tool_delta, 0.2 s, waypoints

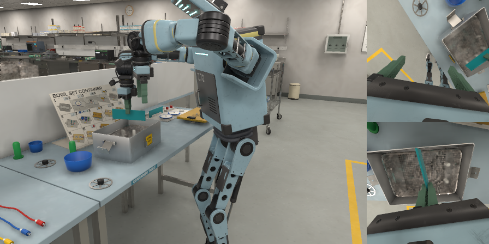R -264 323 1272, 0 100 1, 21 -1 98, 3. L -158 206 1038, 0 100 0, -29 0 96, 110. Base. Camera 510, 0 28 96, 100 -1 0

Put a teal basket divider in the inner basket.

R495470508501500513497 L500500500 B500500500
